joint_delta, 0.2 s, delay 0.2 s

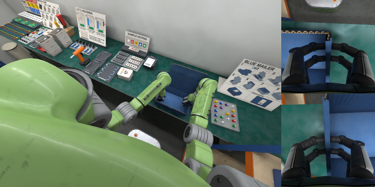R joints -2 1 51 48 125 142 36, 499 -184 41, -18 0 -98, -1 100 0, 4, tips 19 -10 130, 18 10 130, -18 10 130, -18 -10 130. L joints -19 -16 63 53 46 -128 -24, 457 66 36, -4 0 -100, -2 100 0, 8, tips 18 12 127, 18 -12 127, -18 -11 127, -18 12 127. Torso joints 732. Base. Camera 88 30 760, 42 22 -88, 46 -89 0

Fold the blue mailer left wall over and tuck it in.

R501502491499503494506496t500515490i500475481m500473479r500527479 L524608475347582428529501t500501500i500501500m500500500r500501500 B500500500
